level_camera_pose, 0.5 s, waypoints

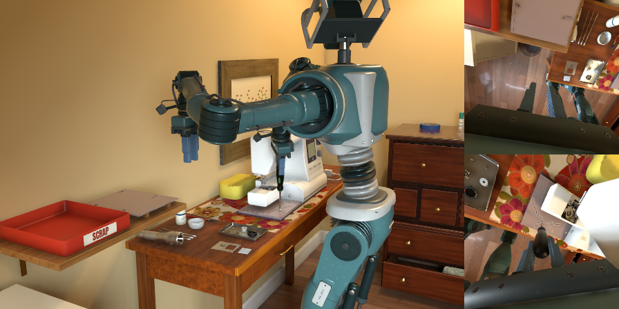R 172 427 1705, 2 96 27, -16 -26 95, 25. L -120 284 1293, 0 100 0, 51 0 86, 23. Base. Camera 1382, 0 21 98, 100 2 0
R543607676502596527484474595025 L470571573500600500551500586023 B500500500

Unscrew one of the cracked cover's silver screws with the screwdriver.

R543607677502597526581483557000
